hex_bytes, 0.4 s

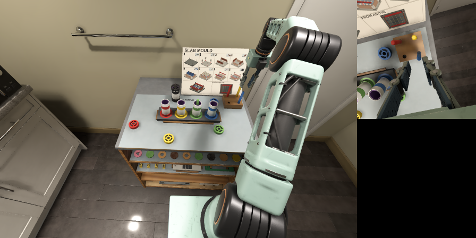R 373 488 656, 0 100 10, 100 0 -2, 31. Base. Camera 686, 0 77 64, 100 0 0

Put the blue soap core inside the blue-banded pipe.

7FF8408C5800800800C61800800800
